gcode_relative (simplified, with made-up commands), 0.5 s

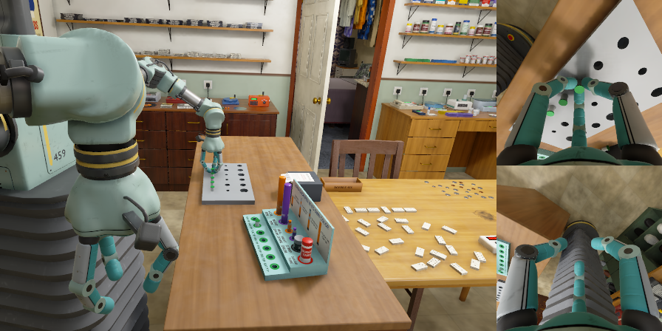R 391 -321 303, 1 0 -100, -95 -32 -1, 43, tips 0 -29 147, 26 15 147, -25 15 146. L 235 663 34, -1 0 -100, 4 100 0, 9, tips 0 13 146, 11 -6 145, -11 -6 145. Base. Camera 579 -617 592, -14 92 -37, 98 17 4

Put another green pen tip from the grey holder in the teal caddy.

T1 G91 G1 X0.0 Y0.0 Z0.0 A0.0 B0.0 C0.0 S42.9
T2 G91 G1 X13.0 Y-19.2 Z70.1 A-0.1 B0.0 C-1.0 S0.0
